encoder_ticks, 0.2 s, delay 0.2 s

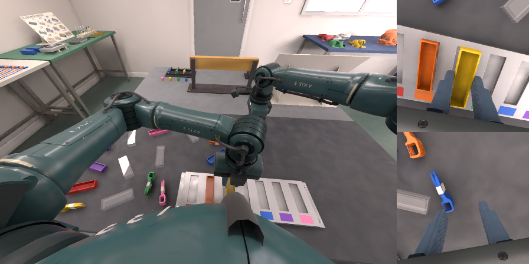R joints 96 16 -107 66 -78 79 -47, 562 -92 72, -1 0 -100, 100 9 -1, 44. L joints 76 10 -87 113 -103 96 109, 312 -33 61, 1 0 -100, 13 -99 0, 25. Torso joints 389. Base. Head 13 46. Camera 108 18 468, 68 16 -72, 22 -97 0
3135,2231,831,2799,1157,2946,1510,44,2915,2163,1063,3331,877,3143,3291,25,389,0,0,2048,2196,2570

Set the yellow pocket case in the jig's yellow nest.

3135,2231,831,2799,1157,2946,1510,44,2906,2166,1053,3337,865,3135,3295,19,389,0,0,2048,2196,2570
